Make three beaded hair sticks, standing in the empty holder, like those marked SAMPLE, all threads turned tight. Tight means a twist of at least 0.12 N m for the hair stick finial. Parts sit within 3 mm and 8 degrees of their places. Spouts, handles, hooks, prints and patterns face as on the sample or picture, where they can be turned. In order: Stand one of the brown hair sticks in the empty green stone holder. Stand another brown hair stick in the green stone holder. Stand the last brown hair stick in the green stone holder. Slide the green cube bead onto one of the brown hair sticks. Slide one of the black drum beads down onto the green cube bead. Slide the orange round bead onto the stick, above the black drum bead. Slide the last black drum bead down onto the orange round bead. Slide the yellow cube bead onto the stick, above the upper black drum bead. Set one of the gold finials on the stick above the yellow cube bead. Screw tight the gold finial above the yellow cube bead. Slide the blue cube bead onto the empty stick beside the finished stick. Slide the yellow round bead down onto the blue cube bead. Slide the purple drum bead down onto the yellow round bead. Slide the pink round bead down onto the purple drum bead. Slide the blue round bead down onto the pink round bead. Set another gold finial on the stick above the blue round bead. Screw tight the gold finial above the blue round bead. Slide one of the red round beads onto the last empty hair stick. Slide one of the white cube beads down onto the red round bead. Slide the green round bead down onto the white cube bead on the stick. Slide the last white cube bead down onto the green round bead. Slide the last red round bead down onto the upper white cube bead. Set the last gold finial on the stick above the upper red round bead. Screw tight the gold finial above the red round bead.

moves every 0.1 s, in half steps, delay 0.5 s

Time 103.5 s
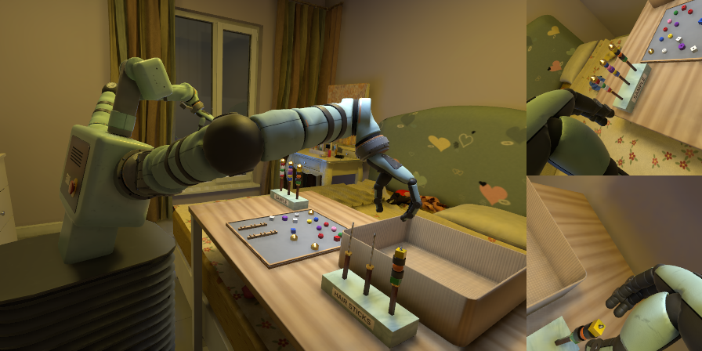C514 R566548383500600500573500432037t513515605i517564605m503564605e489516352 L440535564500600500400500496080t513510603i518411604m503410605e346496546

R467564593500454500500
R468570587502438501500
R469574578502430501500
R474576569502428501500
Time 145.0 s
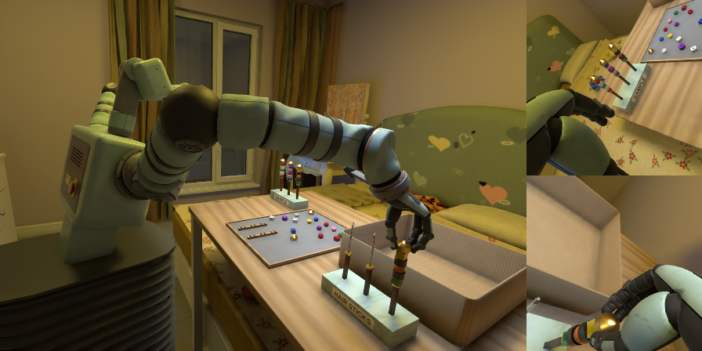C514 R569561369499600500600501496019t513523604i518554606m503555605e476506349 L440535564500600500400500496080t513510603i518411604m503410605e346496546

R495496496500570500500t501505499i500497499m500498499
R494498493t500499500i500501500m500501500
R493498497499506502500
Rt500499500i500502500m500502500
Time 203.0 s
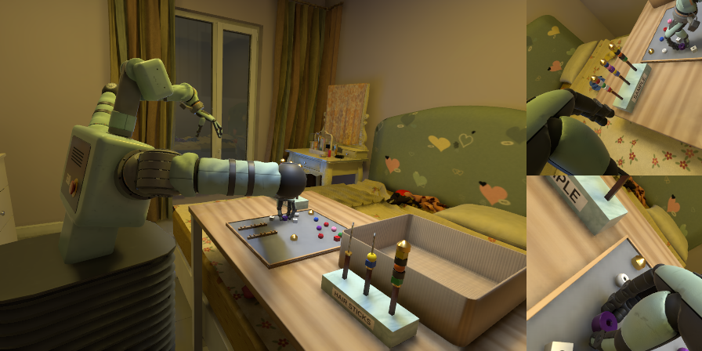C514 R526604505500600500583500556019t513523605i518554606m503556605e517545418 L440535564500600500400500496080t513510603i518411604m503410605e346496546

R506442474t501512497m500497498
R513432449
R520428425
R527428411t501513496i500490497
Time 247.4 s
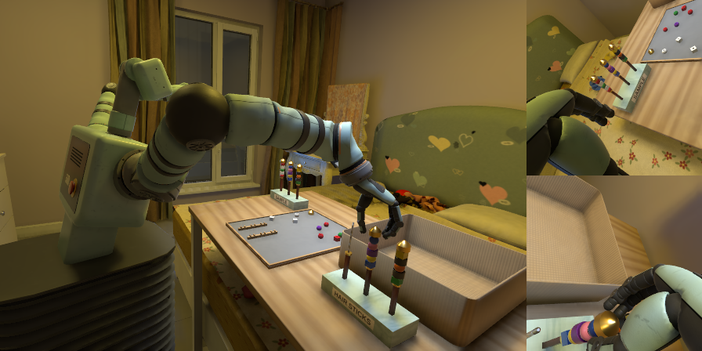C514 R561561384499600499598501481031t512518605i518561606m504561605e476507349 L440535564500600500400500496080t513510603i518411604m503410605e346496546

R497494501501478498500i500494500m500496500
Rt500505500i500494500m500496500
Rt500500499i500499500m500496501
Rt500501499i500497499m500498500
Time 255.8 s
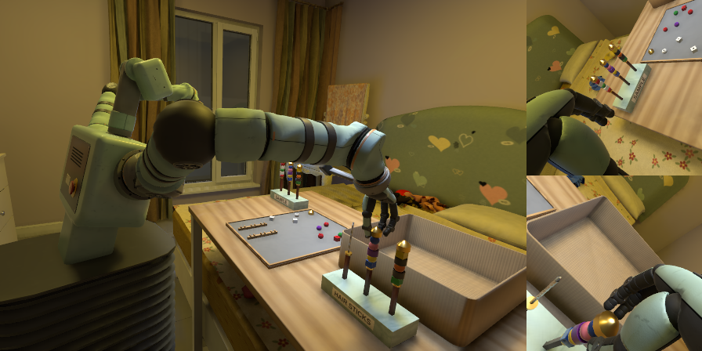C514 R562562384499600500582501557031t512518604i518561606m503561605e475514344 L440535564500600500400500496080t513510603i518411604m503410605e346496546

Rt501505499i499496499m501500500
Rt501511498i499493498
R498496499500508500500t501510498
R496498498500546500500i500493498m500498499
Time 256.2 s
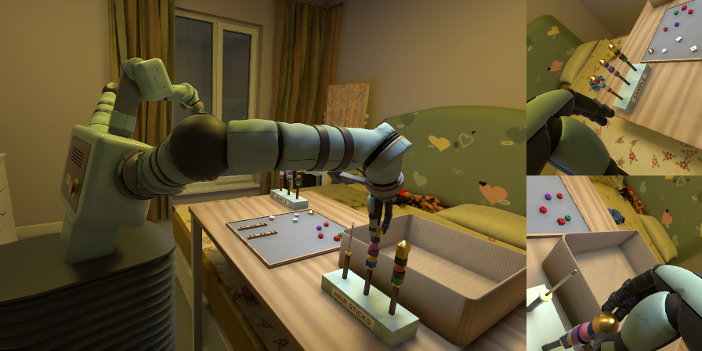C514 R562561384500600500563500578021t512522605i518555606m503557605e479517345 L440536564500600500400500496080t513510603i518411604m503410605e346496546

R496498498498584499500e470468497
R496496498498600499500t502509498
R497496501500604500500t502510498i499492498m500497499
R499498502501606498500t502511497i499491498
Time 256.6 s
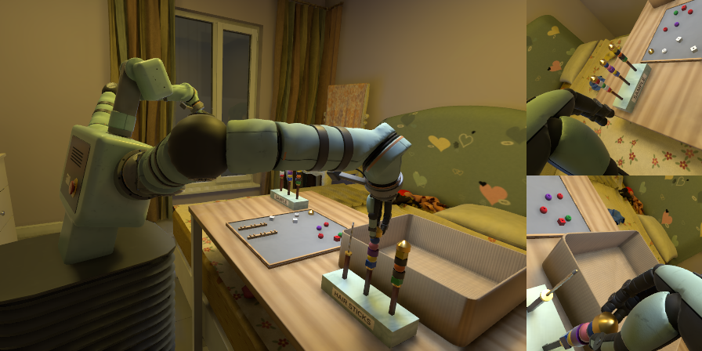C514 R562561384500600500563500578020t512522605i518554606m504555605e479517345 L440535564500600500400500496080t513510603i518411604m503410605e346496546

R499496502499606497500
R500496500499606497500e549500532
R499496497501606498500t503511497
R497496496500606500500
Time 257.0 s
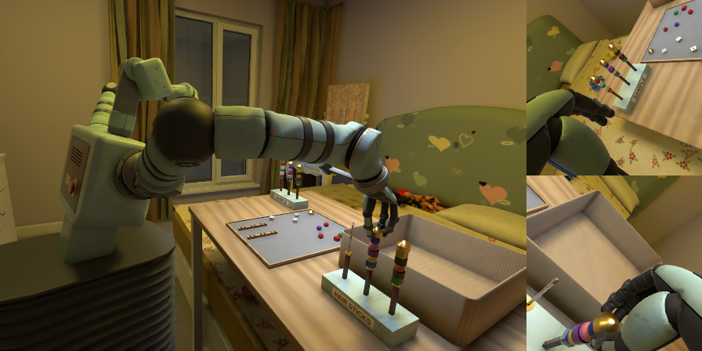C514 R562561383499600499594501535019t512523605i518554606m504555605e474510345 L440535564500600500400500496080t513510603i518411604m503410605e346496546

R497498496498598499500t502509498i499493498m500498499
R496498498498560499500t500503500i500498500m500499500
R496496498500520500500t499499500i500501500m500501500
Rt500499500i500501500m500502500
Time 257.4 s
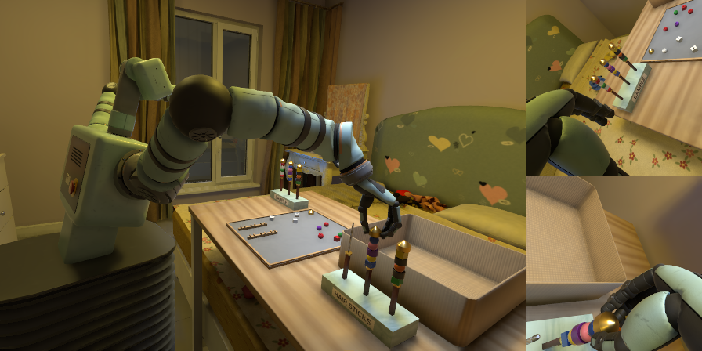C514 R562561384499600500590500457019t512523604i518554606m504555605e479504352 L440536564500600500400500496080t513510603i518411604m503410605e346496546

Rt500498500i500502500m500502500
R496498498t500498500i500502500m500503500
Rt500495499i500506499m500505500
Rt501497500i500506499m500503500
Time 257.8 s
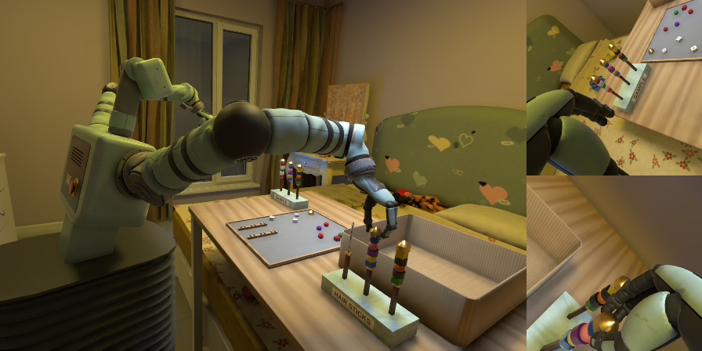C514 R562561384500600500545500411019t512523605i518554606m504555605e492512358 L441536564500600500400500496080t513510603i518411604m503410605e346496546

Ri500504499m500502500
Rt501500500
hold
hold
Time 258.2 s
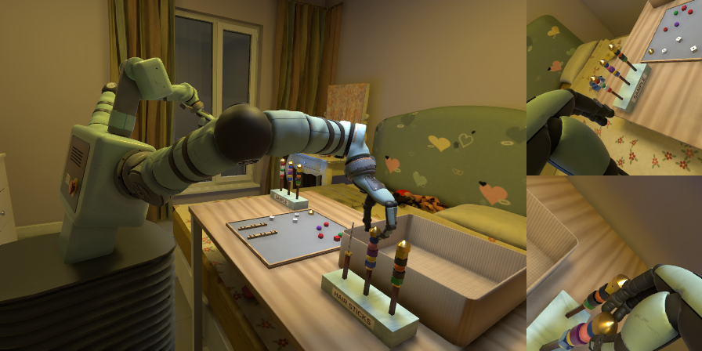C514 R562561383500600500544500410024t511520605i518556606m503557605e492513358 L440535564500600500400500496080t513510603i518411604m503410605e346496546

hold
R497498501500458500500
R497498501500414500500e440450478
R495492497502396501500
R495494497502394501500
R498496499503394499500
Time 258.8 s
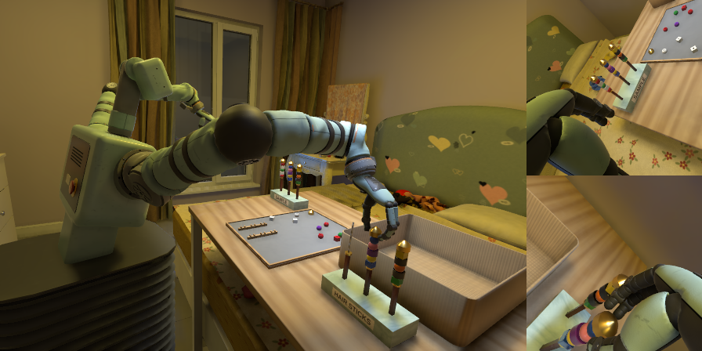C514 R562561383500600500544500410031t512518604i518562605m503561605e492513358 L440535564500600500400500496080t513510603i518411604m503410605e346496546

R500496500503394499500
R501496498503396499500e485538466
R499496497501396498500
R498496499501396498500
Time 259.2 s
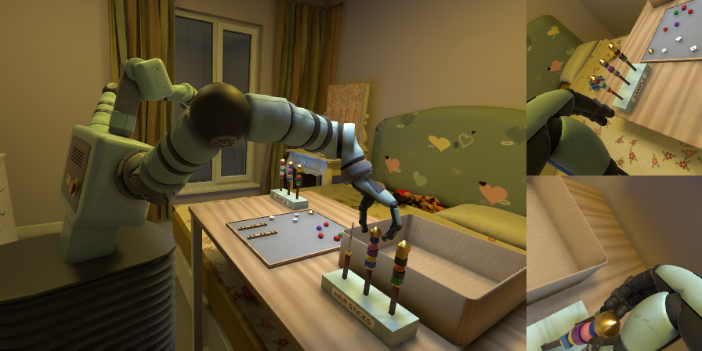C514 R562562384499600500583501444031t512518604i518562605m503561605e481505354 L440536564500600500400500496080t513510603i518411604m503410605e346496546

R497496501500402500500t500503500i499498500m500498500
R496494503501438498500t500505500i499492500m500495500
R496494503501478498500i500493500
Rt500504500m500495500
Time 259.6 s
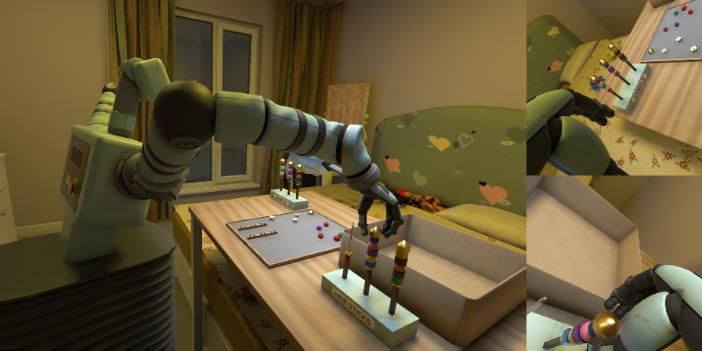C514 R562561384499600500598501520031t512518604i518562605m503561605e473507347 L440536564500600500400500496080t513510603i518411604m503410605e346496546

Rt500499500i500501500m500495500
R498496499500500500500t500503500i500498500m500501500
Rt501507498i499495498m500500499
Rt501508498i500495499
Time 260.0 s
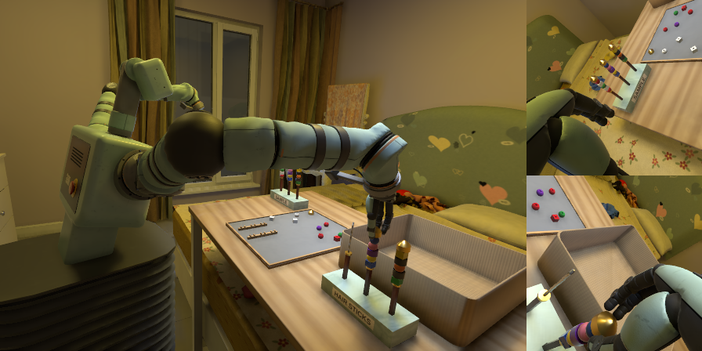C514 R562561384500600500565500576027t513520604i518559605m503559605e478516345 L441535564500600500400500496080t513510603i518411604m503410605e346496546

R496498500500508500500t501505499i500496499
R496498498499544502500t500505499i500495499m500499500
R498496499497584501500t500506499i499494499m500498500
R498496499498602499500t501507499i499493499e477454511
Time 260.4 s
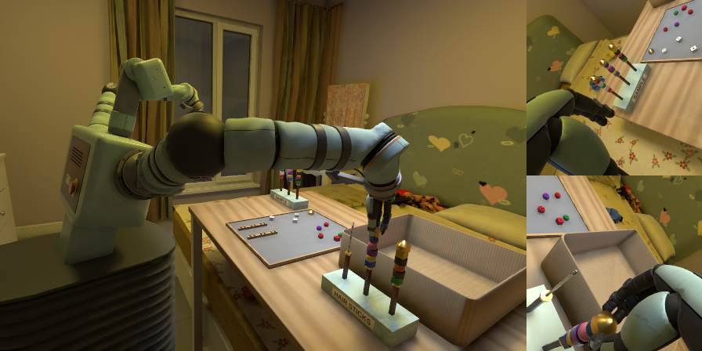C514 R562561384500600500564500577022t512521605i518556605m503554605e478516345 L440535564500600500400500496080t513510603i518411604m503410605e346496546

R497496501501604498500t502509498
R499498502501604498500t503510497i500493498m500498499
R500498500499604497500t503511497
R499498497499606497500i500492497
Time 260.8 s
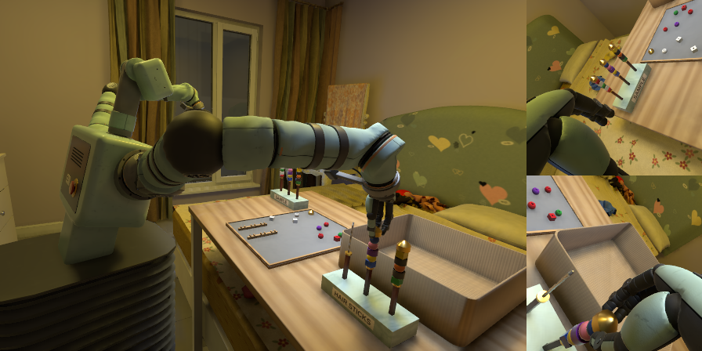C514 R562562384499600500575501567020t512523604i518556605m503555604e476514345 L440535564500600500400500496080t513510603i518411604m503410605e346496546

R499496497501606498500t502510498i499492498e562520532
R499496497500606500500
R497498496500598500500t502507499i499494499
R497498496500560500500t501503499i500498499m500499500
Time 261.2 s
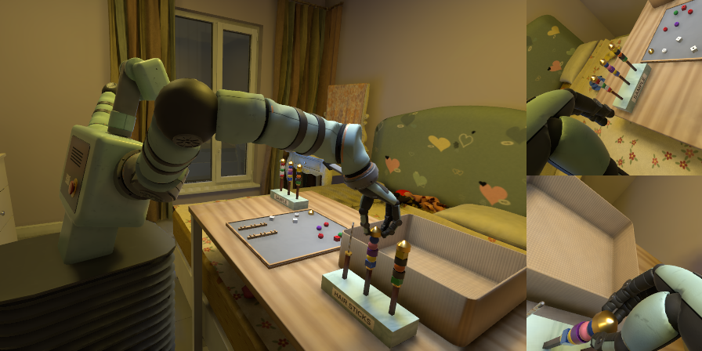C514 R562561384499600500600501495019t512523604i518555606m503554605e474504349 L440535564500600500400500496080t513510603i518411604m503410605e346496546

R496498498500520500500t500500499i501500500m500501500
R495498497500504500500t500499500i501501500m500502500
Rt500498500i500502500m500503500
Rt500498500i500503500m500503500
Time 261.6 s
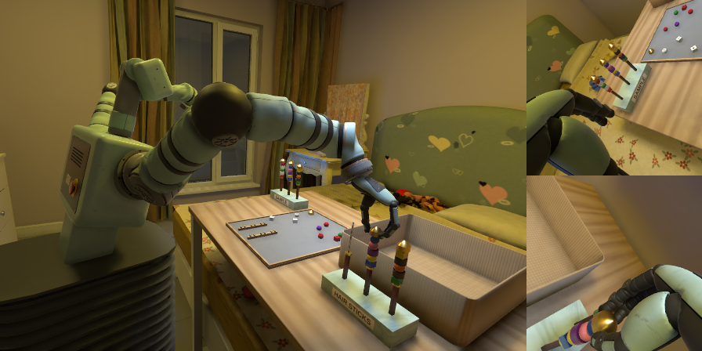C514 R562561384500600500566500425019t512523604i518555605m503554604e486507357 L440536564500600500400500496080t513510603i518411604m503410605e346496546

Rt500497500i500504500m500504500
hold
Rt501498500
Rm500502500
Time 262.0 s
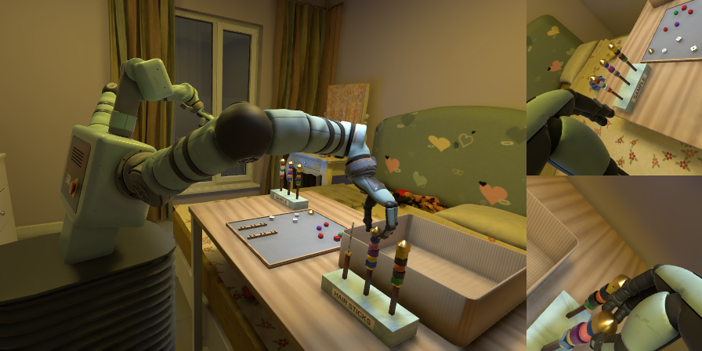C514 R562561383500600500543500410021t512522604i519556606m503555605e492512358 L440535564500600500400500496080t513510603i518411604m503410605e346496546

Ri499501500m500501501
hold
hold
R497496501500456500500
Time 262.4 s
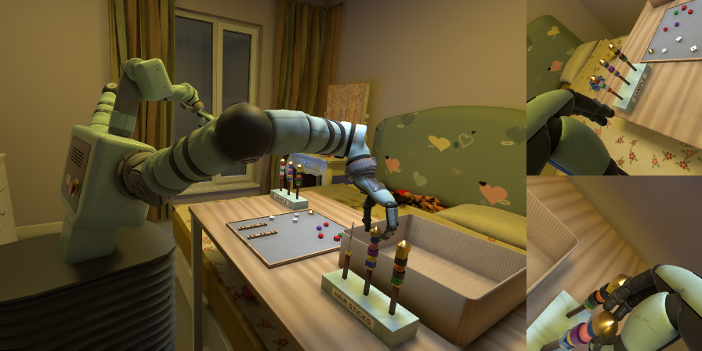C514 R562562384500600500543500410029t512519604i519560606m503559605e492512358 L440536564500600500400500496080t513510603i518411604m503410605e346496546

R497496501500412500500
R495494497500396500500e433460468
R495494497502394501500
R498496499502394501500
R500498500503394499500
R500496500503394499500
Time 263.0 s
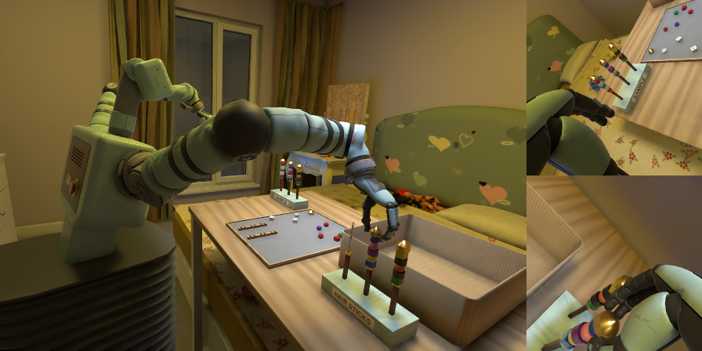C514 R562562384500600500555500416030t512518604i518561606m503561605e489509358 L441536564500600500400500496080t513510603i518411604m503410605e346496546

R498496499501394498500
R498496499501394498500
R497496501500402500500t500502501i500496500m500497500
R498494504501438498500t500504501i500494500m500494500
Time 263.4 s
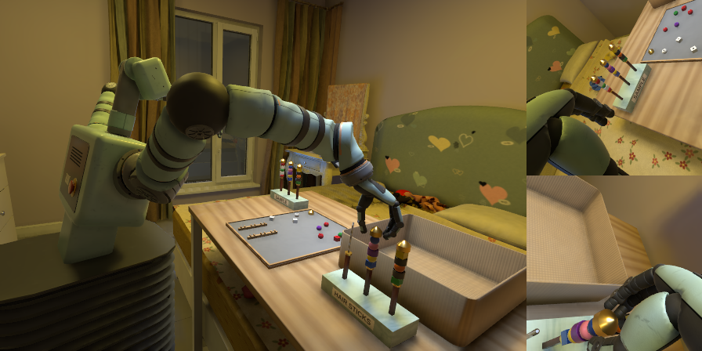C514 R562561384499600499598501481030t512518604i518561606m503561605e476503351 L440535564500600500400500496080t513510603i518411604m503410605e346496546

Rt500505500i500494500
R496496500500496500500t500506500i500494500m500494500
Rt500503499i500498499m500499499
Rt501506498i500496498m500499499
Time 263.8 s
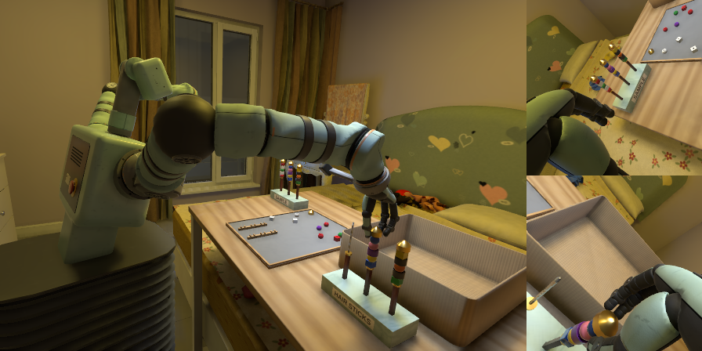C514 R562561384500600500582501557030t512518604i518561606m503561605e475512345 L440535564500600500400500496080t513510603i518411604m503410605e346496546

Rt501511497i500494498m500498499
hold
R498496499500508500500i499493498
R496496498499546502500i499492498m500497499e482490496
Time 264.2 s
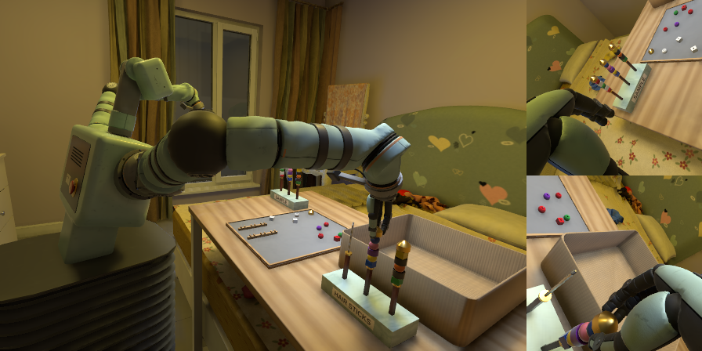C514 R562561384500600500563500577021t512522605i518556606m503555606e479515345 L440536564500600500400500496080t513510603i518411604m503410605e346496546

R496496498499586502500
R496496498498600499500t502510498m501496499
R497496501499602497500
R497496501501604498500e511458534
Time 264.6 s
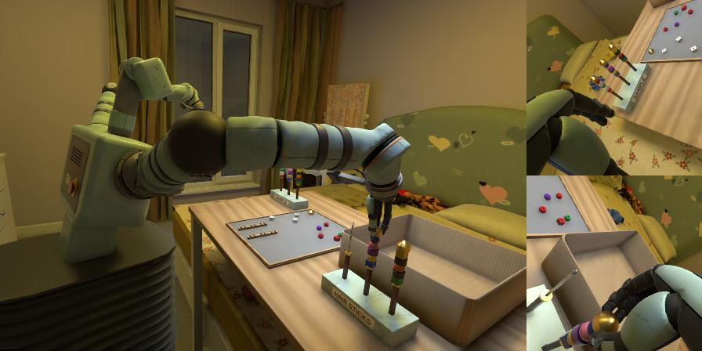C514 R562561384500600500563500577019t513523604i518555605m503555605e479515345 L440535564500600500400500496080t513510603i518411604m503410605e346496546

R498496499501606498500t502511497m500497499
R501496498499606497500
R499496497498606499500
R496496498500606500500e572540530
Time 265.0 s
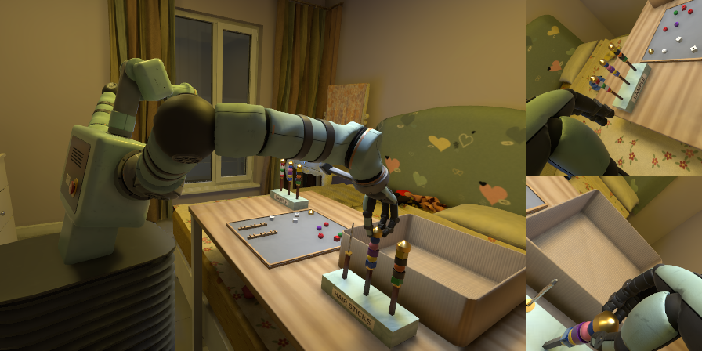C514 R562561383499600499594501534019t512523604i518555605m503554605e473509346 L440535564500600500400500496080t513510603i518411604m503410605e346496546

R496496498501598498500t501508498i500494499m500498499
R497496496501560498500t500503500i500498500m500499500
R497496496500520500500t500499500i500501500m500501500
Rt500499500m500501500
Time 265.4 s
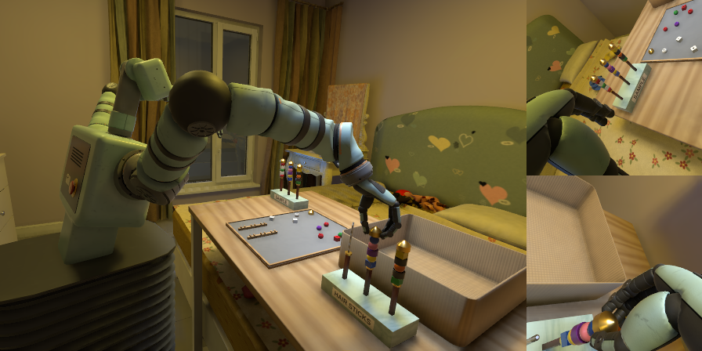C514 R562561384500600500590500457019t512523604i518554605m504554605e479502354 L440536564500600500400500496080t513510603i518411604m503410605e346496546

Rt501498500i500502500m500502500
Rt501498500i500503500m500503500
Rt501496500i500505500m500506500
hold
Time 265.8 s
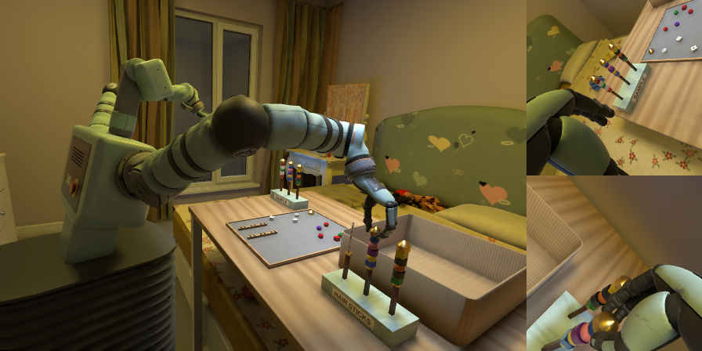C514 R562561384500600500545500411019t512523605i518555606m503554605e491510359 L441536564500600500400500496080t513510603i518411604m503410605e346496546

Rt500498500m500503500
hold
hold
hold
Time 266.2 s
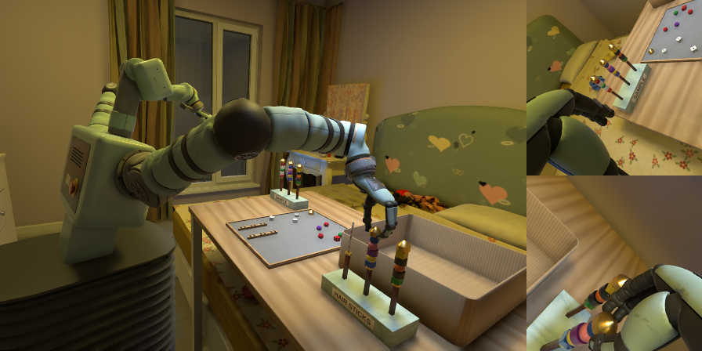C514 R562561384500600500544500410024t512520605i518557606m503557606e492511359 L440535564500600500400500496080t513510603i518411604m503410605e346496546

R496498498500458500500
R496498498500412500500
R495494497500396500500
R495494497500394500500
R496496498502394501500e453506460
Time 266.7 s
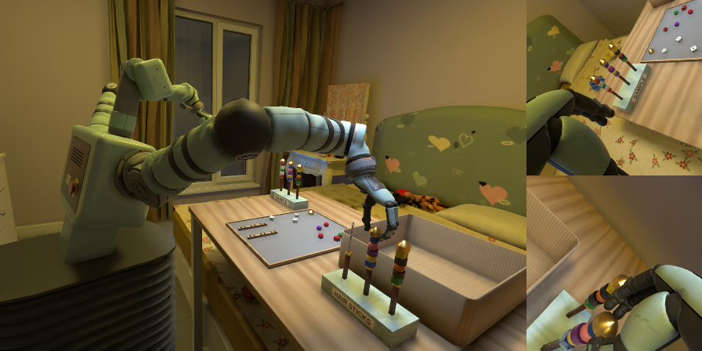C514 R562561384500600500544500410031t513517605i518561606m503561606e492511359 L440535564500600500400500496080t513510603i518411604m503410605e346496546

R498498499502396501500
R499498497503396499500
R499498497503396499500
R498496499501394498500
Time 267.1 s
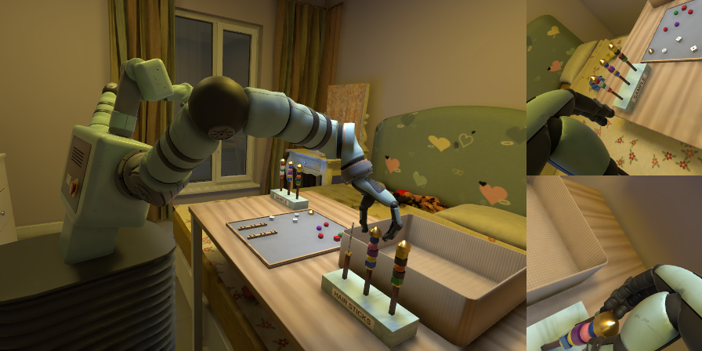C514 R562561384499600500583500444031t513517605i518561606m503561606e481502356 L440535564500600500400500496080t513510603i518411604m503410605e346496546

R497496501499400497500t500505500i500496500m500497500
R496496503501438498500t500507500i500494500m500494500
R496496503500478500500i500494500
Rt500506500i500494500m500494500
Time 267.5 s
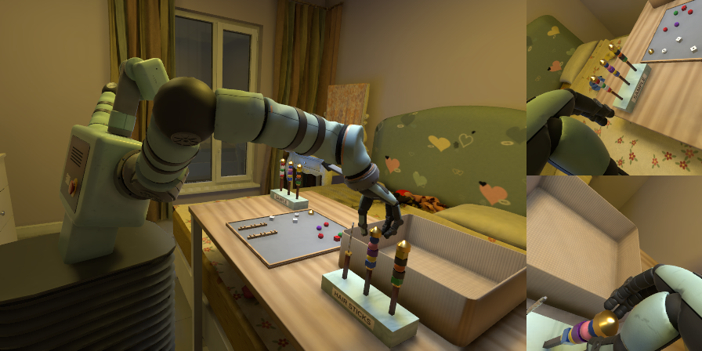C514 R561562383499600500598501520031t513517605i518561606m503561606e473506347 L440536564500600500400500496080t513510603i518411604m503410605e346496546

Rt500503499i500497499m500499499
Rt501507498i499495498m500499499
R498496499500508500500t501510497i499494498m500499499
R498496499500546500500
